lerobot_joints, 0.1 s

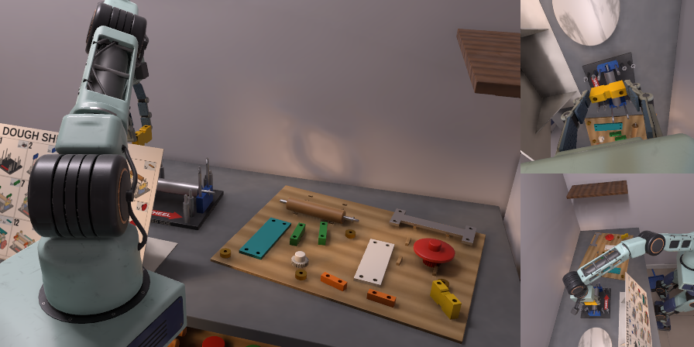R joints -30 63 23 38 -28 86 -57, 577 381 1018, 2 -14 -99, 97 22 -1, 75. Torso joints 407. Base. Camera -392 -473 1509, 80 41 -44, 47 -88 2
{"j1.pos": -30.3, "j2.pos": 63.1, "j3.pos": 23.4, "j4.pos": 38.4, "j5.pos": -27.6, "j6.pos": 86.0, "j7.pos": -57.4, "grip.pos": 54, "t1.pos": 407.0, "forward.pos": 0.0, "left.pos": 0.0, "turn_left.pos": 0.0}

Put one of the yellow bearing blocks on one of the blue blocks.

{"j1.pos": -31.8, "j2.pos": 66.0, "j3.pos": 23.1, "j4.pos": 35.0, "j5.pos": -27.9, "j6.pos": 85.7, "j7.pos": -57.2, "grip.pos": 48, "t1.pos": 407.1, "forward.pos": -0.2, "left.pos": 0.2, "turn_left.pos": 0.0}
